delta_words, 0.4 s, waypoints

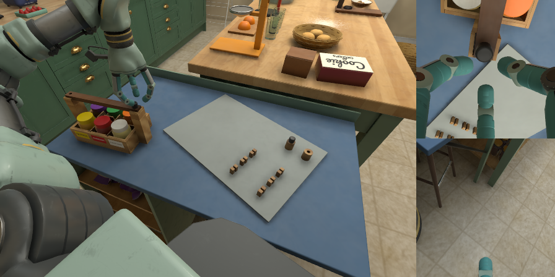R 507 323 -138, -2 56 82, 99 15 -8, 142, tips 0 -82 147, 71 41 147, -71 41 147. L -203 341 493, 0 100 0, -39 0 92, 28, tips 0 22 147, 20 -11 147, -18 -10 147. Base. Head 38 46. Camera 522, 0 72 69, 100 0 0

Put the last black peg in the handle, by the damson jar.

R right 1 down 1 tipaway 0m500500500 L right 174 up 12 near 16 tipaway 19 tipright 6 open 5t500502500i501499499m498498500 B500500500
